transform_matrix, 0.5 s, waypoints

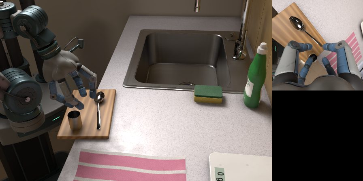R 355 133 1011, 30 26 -92, 82 -56 11, 52, tips 0 -36 157, 36 0 157, 0 35 157, -36 0 157. Camera 1053 -148 1549, -67 47 -58, 59 80 -4
matrix: 0.490 0.820 0.296 0.355 0.786 -0.562 0.257 0.133 0.377 0.106 -0.920 1.011; gripper: 0.052; thumb: 0.000 -0.036 0.157; index: 0.036 0.000 0.157; middle: 0.000 0.035 0.157; ring: -0.036 0.000 0.157

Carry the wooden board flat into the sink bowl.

matrix: 0.236 0.970 -0.059 0.217 0.754 -0.144 0.641 0.130 0.614 -0.195 -0.765 1.002; index: 0.035 0.000 0.157; middle: 0.000 0.036 0.157
